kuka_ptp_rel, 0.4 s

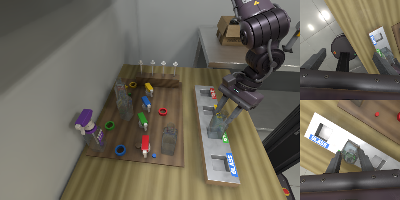R joints 33 88 -66 134 -57 -37 -34, 314 -323 157, 24 -9 -97, -34 -94 0, 40. L joints 146 -8 -135 98 -28 48 -159, 441 -51 386, 0 0 -100, 0 -100 0, 110. Torso joints 922. Base. Camera 723 -284 562, -52 -49 -70, -67 74 -2

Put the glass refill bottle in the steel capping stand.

R: PTP_REL {A1 0.65, A2 0.76, A3 0.74, A4 0.95, A5 -1.40, A6 0.96, A7 1.10}
R: GRIP(46.3)
L: PTP_REL {A1 0.02, A2 0.02, A3 0.02, A4 0.05, A5 0.00, A6 -0.03, A7 0.01}
